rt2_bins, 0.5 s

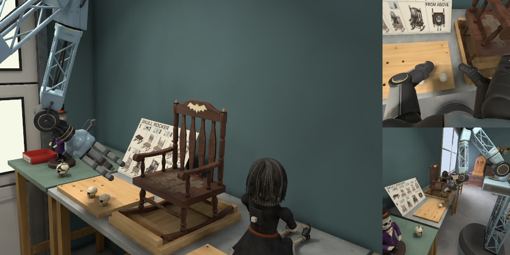R 553 205 166, 72 -1 -69, 2 -100 4, 59, tips 0 -42 176, 30 122 160, 0 40 178, -30 123 158. Camera 108 -1022 589, 55 81 -21, 83 -55 4

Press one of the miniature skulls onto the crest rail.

0 120 128 61 131 110 112 156 128 128 128 128 128 128 128 128 128 128 128 128
